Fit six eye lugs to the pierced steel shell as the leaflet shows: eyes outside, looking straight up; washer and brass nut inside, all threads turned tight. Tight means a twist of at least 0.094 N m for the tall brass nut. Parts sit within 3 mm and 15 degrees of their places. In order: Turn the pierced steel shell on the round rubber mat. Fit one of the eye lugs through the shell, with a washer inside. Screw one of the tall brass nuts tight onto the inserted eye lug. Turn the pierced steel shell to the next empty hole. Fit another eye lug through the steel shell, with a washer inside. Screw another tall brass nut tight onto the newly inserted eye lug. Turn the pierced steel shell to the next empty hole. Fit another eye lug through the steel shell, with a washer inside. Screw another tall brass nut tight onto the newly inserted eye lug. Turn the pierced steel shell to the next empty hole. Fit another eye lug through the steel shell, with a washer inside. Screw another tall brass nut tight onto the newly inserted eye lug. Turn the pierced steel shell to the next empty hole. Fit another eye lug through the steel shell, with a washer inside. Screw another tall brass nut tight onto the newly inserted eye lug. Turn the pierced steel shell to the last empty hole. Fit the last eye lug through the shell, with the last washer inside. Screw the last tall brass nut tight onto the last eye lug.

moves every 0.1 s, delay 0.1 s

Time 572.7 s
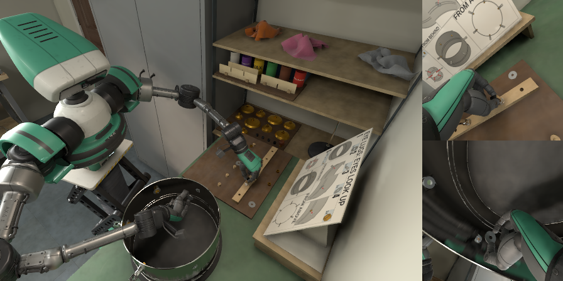C542 R480679373547500588500600500011t517528606i518564608m506544566r490542560l478540554e382634296 L540690400500600500420500560000t515460624i517445624m506456568r490460560l479461555e474646486

L499496500m500500497r500499497l500499498
L500493501500500501500i501507498m500500497l500499498
L500490501499500502500t501493498m500500497
L499487501499499505500m500499498r500499499l500499499
L498485501498497509500i501507498l500499499
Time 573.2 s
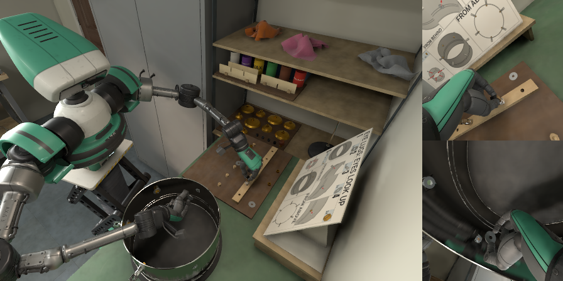C542 R480679373547500588500600500011t517528606i518564608m506544566r490542560l478540554e382634296 L539687401498600499420499560000t515461624i516445625m507456564r490459557l479460552e474645487

L498483501497494514500t502492497m500499499r499499499
L497482502496492519500t502491497i501508497r499499499l500499499
L496483502496491523500
L494485503495490526500r500499499
L492487503495490527500
